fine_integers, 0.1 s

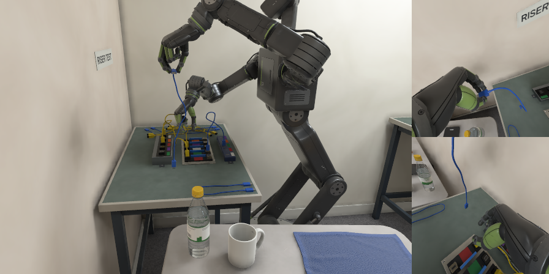R 450 50 162, -18 31 -94, 88 48 -1, 16, tips 15 25 124, 16 68 125, 6 44 74, -10 40 66, -21 39 59. L 502 299 452, 11 -20 -97, -99 -13 -8, 12, tips 13 -32 125, 24 -58 126, 6 -60 125, -10 -42 56, -22 -42 51. Base. Camera 500 1186 553, -10 -93 -35, -99 11 -1
44981,5041,16201,-14328,-24256,-2518,1641,1481,2481,12447,1552,6849,12501,641,4397,7413,-969,4025,6575,-2144,3919,5910,50222,29941,45198,22751,-20223,3284,1206,1336,-3173,12472,2357,-5793,12593,598,-5966,12502,-1038,-4205,5587,-2207,-4222,5067,0,0,0

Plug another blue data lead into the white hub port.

44966,5043,16199,-14330,-24257,-2516,1638,1498,2489,12445,1538,6864,12499,634,4393,7419,-970,4022,6565,-2100,3954,5886,49811,29517,47659,22780,-20199,3284,0,1521,-4734,11991,2242,-5029,12367,567,-5372,12250,-1060,-4227,5577,-2166,-4222,5050,-11,-4,1
